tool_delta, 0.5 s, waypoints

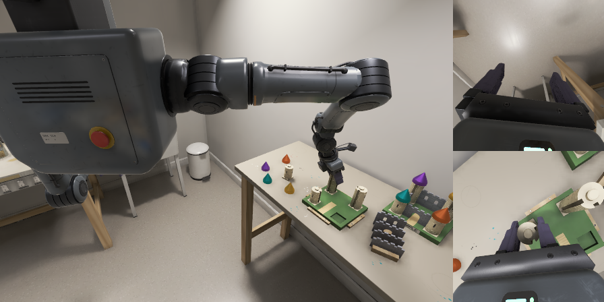R 443 567 716, 44 89 7, 16 0 -99, 37. L -618 639 892, 0 100 0, -100 0 5, 94. Base. Camera 1515, -2 51 86, 100 3 0

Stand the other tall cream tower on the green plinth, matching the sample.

R500500501500500500525 L500500500 B500500500
